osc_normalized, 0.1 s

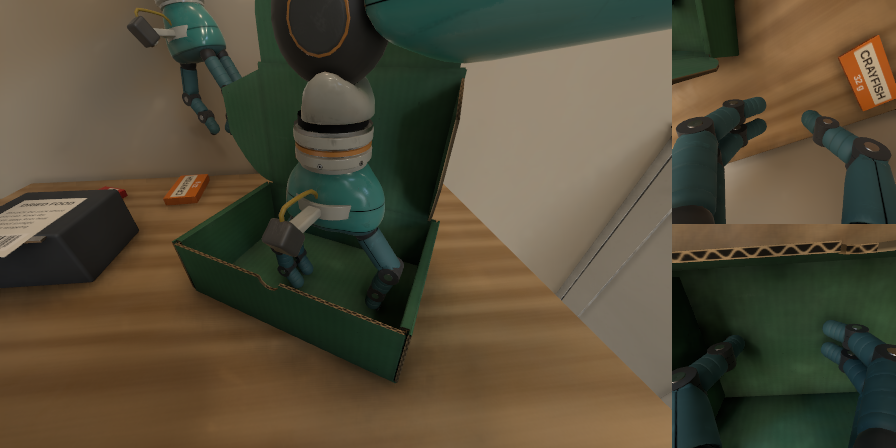R 390 61 19, 2 0 -100, 23 97 0, 73, tips 0 -47 145, 12 43 146, -12 44 146. L 579 285 137, -6 -17 -98, 23 95 -18, 33, tips 0 25 145, 12 -24 146, -12 -24 147. Base. Head 12 35. Camera 193 18 241, 80 17 -57, 21 -98 0

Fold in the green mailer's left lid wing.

[0.000, 0.000, 0.000, 0.000, 0.000, 0.000, -0.15, 0.000, 0.000, 0.000, 0.000, 0.000, 0.000, 0.000, 0.000, 0.000, -0.018, -0.081, 0.006, 0.009, 0.034, -0.002, 0.49, 0.000, 0.000, 0.000, 0.000, 0.000, 0.000, 0.000, 0.000, 0.000, 0.000, 0.000, 0.000, 0.000, 0.000]
